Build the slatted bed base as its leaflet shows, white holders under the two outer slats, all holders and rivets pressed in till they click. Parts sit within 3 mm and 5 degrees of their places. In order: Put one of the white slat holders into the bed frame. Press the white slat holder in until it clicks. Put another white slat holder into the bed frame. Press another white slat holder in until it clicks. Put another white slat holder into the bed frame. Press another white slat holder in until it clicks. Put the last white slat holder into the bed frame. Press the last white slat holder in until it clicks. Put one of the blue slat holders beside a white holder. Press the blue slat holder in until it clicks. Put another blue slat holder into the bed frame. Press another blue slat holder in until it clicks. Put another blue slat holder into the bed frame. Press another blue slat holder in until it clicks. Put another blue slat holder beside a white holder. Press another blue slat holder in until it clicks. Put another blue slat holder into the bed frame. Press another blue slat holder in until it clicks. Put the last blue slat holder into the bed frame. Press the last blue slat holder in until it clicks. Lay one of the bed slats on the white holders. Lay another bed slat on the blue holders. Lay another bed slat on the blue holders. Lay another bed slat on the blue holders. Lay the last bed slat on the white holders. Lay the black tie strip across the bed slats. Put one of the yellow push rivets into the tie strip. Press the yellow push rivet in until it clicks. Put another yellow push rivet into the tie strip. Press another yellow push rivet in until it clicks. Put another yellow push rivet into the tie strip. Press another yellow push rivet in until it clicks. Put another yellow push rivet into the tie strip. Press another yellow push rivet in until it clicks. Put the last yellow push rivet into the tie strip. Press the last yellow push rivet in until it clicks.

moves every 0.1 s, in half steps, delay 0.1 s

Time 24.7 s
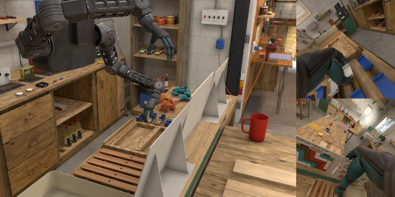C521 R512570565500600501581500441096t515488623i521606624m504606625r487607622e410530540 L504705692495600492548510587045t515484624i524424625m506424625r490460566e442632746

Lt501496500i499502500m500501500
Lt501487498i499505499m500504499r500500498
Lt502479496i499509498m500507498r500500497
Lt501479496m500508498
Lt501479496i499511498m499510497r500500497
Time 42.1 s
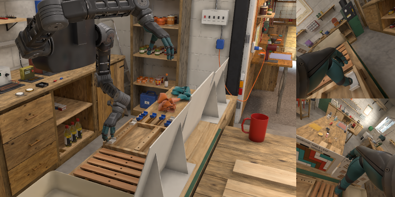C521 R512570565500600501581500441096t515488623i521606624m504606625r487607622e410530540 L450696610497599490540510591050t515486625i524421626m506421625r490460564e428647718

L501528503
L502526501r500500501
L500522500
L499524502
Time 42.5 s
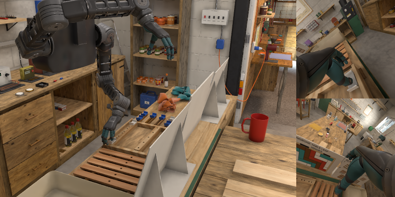C521 R512570565500600501581500441096t515488623i521606624m504606625r487607622e410530540 L450700609497599490540510591050t516486625i524421626m506421625r490460566e431647717

L497526501
L496526503500500500500
hold
Lt497498500
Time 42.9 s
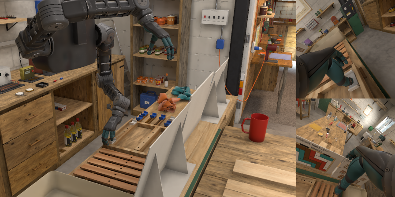C521 R513570565500600501581500441096t515488623i521606624m504606625r487607622e410529540 L450701609498600492540509591051t517487624i524421626m506421625r490460566e431647717

hold
Lt496498500
hold
L495514504t496498501
L495502504t495498501
L496488503t496498501
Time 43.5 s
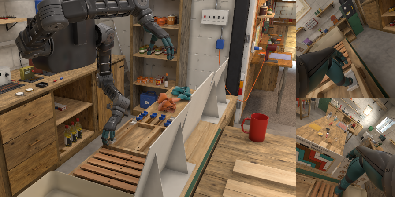C521 R512570565500600501581500441096t515488623i521606624m504606625r487607622e410530540 L450701609498600492540508591050t515486624i524421626m506421625r490460566e431648716

L500474500
L504464502t501500500
L508462507t502504500i500497500m500497500
L517470514t503505500
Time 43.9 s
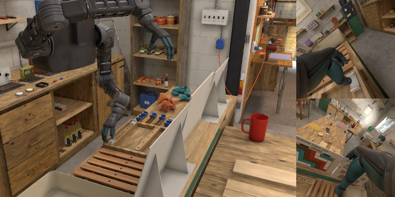C521 R512570565500600501581500441096t515488623i521606624m504606625r487607622e410530540 L450696610497600491540510591048t513484625i524421626m506421625r490460566e431647718

L531480522i500497500m500497500e513496514
L549490536e520492522
L563496548e529488530
L577500559500502500500e537486536
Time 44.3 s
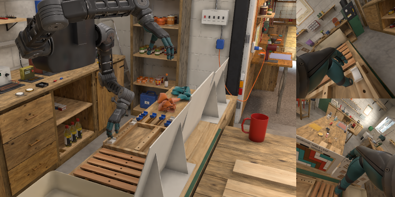C521 R512570565500600501581500441096t515488623i521606624m504606625r487607622e410530540 L457692615497599490540510591056t515489625i524418626m506418625r490460566e434646721

L586502563e541484537
L587502566e541482537
L589500567e541480534
L589500567e539480528
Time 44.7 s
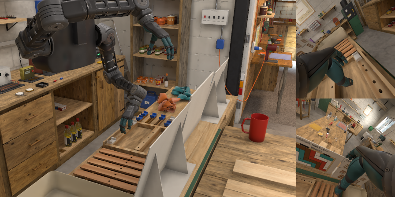C521 R512570565500600501581500441096t515488623i521606624m504606625r487607622e410530540 L475692629497599490541510591056t515489625i524418626m506418625r490460566e442643729

L589500567502502501500e538480526
L586502568e539482521
L587500566e536482518
L587500566
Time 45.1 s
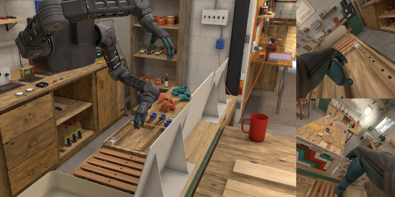C521 R512570565500600501581500441096t515488623i521606624m504606625r487607622e410530540 L493692643496599491542510590056t515489625i524418626m506418625r490460566e450639735

L589500567
L589502567
L587500566501502498500
L587500566
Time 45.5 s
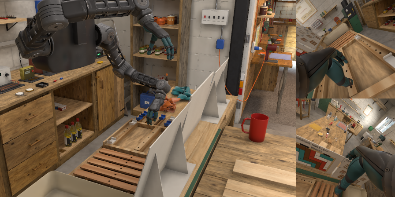C521 R512570565500600501581500441096t515488623i521606624m504606625r487607622e410529540 L512691656496599491542510590056t515489625i524418626m506418625r490460566e458635737

L589500567
L589502567502500501500
L587500566
L587500566
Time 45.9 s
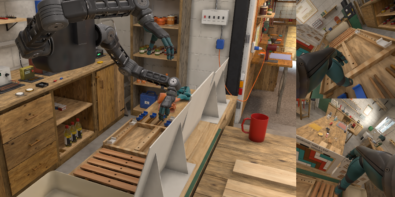C521 R512570565500600501581500441096t515488623i521606624m504606625r487607622e410529540 L530691670496599491543510590056t515489625i524418626m506418625r490460566e467631737

L587500566501502498500
L583502561
L576500558
L564504549502502501500
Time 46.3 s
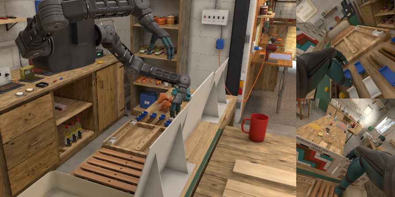C521 R512570565500600501581500441096t515488623i521606624m504606625r487607622e410529540 L547691683496599491544510589056t515489625i524418626m506418625r490460566e479627732

L553508541
L537520527
L523530517
L511532509
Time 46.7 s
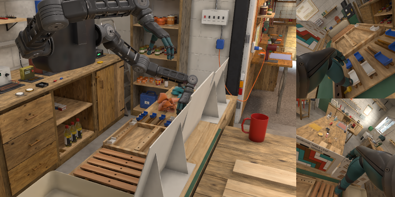C521 R512570565500600501581500441096t515488623i521606624m504606625r487607622e410529540 L557694691495599491544510589056t515489625i524418626m506418625r490460566e490622725

L505524503
L500514500
hold
hold
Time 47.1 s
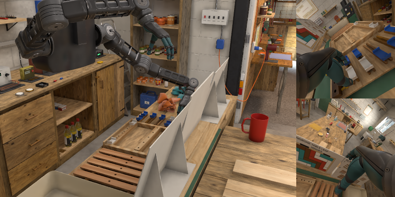C521 R512570565500600501581500441096t515488623i521606624m504606625r487607622e410529540 L558698692495600491544510589056t515489625i524418626m506418625r490460566e493622720

hold
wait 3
L497506501500496500500
L497514501500492500500
L496522500498492499500
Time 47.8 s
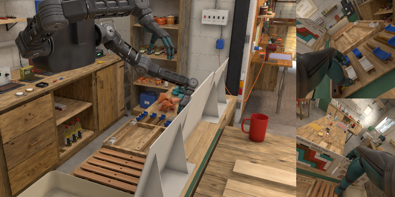C521 R512570565500600501581500441096t515488623i521606624m504606625r487607622e410529540 L558699692495600491543510590056t515489625i524418626m506418625r490460566e492622720

L496524498
L498522499500498500500
L500518500
L500510500
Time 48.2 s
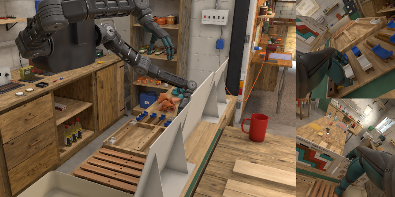C521 R512570565500600501581500441096t515488623i521606624m504606625r487607622e410529540 L558703692496599491540510591056t515489625i524418626m506418625r490460566e492623719

hold
hold
Lt500494500i500505500m500505500
hold
Li500505500m500505500
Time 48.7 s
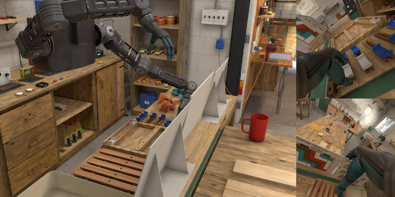C521 R512570565500600501581500441096t515488623i521606624m504606625r487607622e410529540 L558704692496599491540510591051t515486625i524420626m506420625r490460566e493623718

Lt500496500i500505500m500505500
Lt500496500i500505500m500505500
Lt500499500i500501500m500501500
Lt500491498i499503499m500502499r500500499
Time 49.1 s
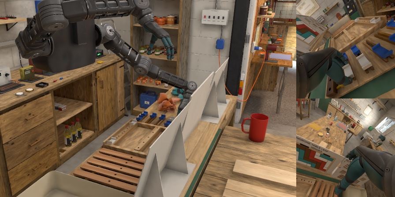C521 R512570565500600501581500441096t515488623i521606624m504606625r487607622e410529540 L558704692496600491540510591045t515484625i524425626m506425626r490460566e493623718

Lt501483497i499507499m500506498r500500497
Lt501479495i499510498m500509497
Lr500500497
Lt502480496i499512498m500511497r500500497
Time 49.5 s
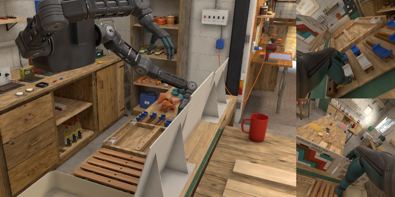C521 R512570565500600501581500441096t515488623i521606624m504606625r487607622e410529540 L558704692496600491540510591042t515482624i524425625m506424625r490460563e493623718

hold
Lr500500497
hold
Lt501479496i499511498r500499497
L500490500
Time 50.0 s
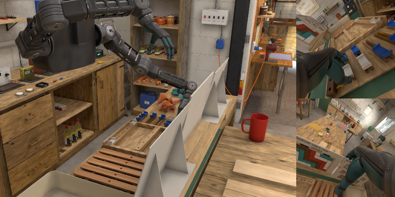C521 R512570565500600501581500441096t515488623i521606624m504606625r487607622e410529540 L558704692496600491540510591042t515482624i524425625m507425625r490460559e493623718

L500472500
L500452500r500499498
L500438496
L498438487
